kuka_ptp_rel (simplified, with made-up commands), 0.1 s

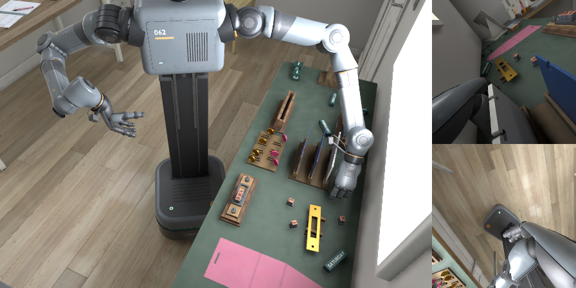R joints -33 59 12 134 -90 92 -64, 250 -180 219, -10 91 -39, -20 -41 -89, 96, tips 17 -13 122, 29 106 123, 6 107 125, -18 107 121. L joints 26 85 -77 72 -9 26 87, 480 511 29, -5 -2 -100, -91 41 4, 17, tips 17 -23 124, 26 -70 125, 6 -44 75, -13 -40 66. Torso joints 724. Base. Camera 1081 -14 1009, -66 9 -74, 12 99 2

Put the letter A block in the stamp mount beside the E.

R: PTP_REL {A1 0.06, A2 0.01, A3 -0.05, A4 0.00, A5 -0.01, A6 0.00, A7 0.06}
L: PTP_REL {A1 -0.03, A2 -0.15, A3 0.01, A4 -0.22, A5 0.05, A6 0.07, A7 -0.09}
L: GRIP(17.2)
